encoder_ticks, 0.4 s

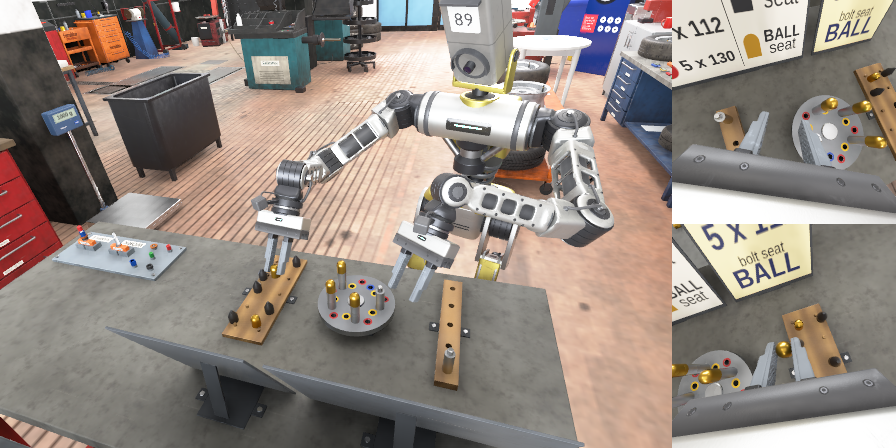R joints 62 27 -38 72 -137 78 13, 669 -226 140, 59 11 -80, 19 -98 0, 21. L joints 72 20 -62 85 -133 83 41, 602 53 156, 56 -15 -82, -25 -97 0, 42. Torso joints 418. Base. Camera 1109 259 680, -67 -48 -56, -55 83 -5
2758,2357,1613,2867,491,2940,2195,21,2873,2271,1346,3019,535,2996,2514,42,418,0,0,2048

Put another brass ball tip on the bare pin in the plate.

2769,2307,1573,2991,484,3020,2278,0,2841,2363,1364,2997,524,2952,2507,42,419,0,0,2048
